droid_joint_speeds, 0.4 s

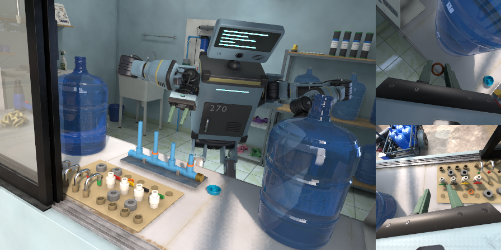R joints 140 58 -106 131 62 -89 95, 501 -293 313, 62 -26 -74, -39 -92 0, 41. L joints 136 56 -116 126 66 -67 77, 505 249 220, 50 0 -87, 1 -100 1, 30. Torso joints 428. Base. Camera 1504 -338 608, -95 9 -29, 6 99 10

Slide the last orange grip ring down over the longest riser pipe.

[-0.21, 0.01, -0.21, -0.04, -0.23, -0.26, 0.64, 0.63, 0.01, 0.00, 0.00, 0.00, 0.00, 0.00, 0.00, 0.99, -0.002, 0.000, 0.000, 0.000]
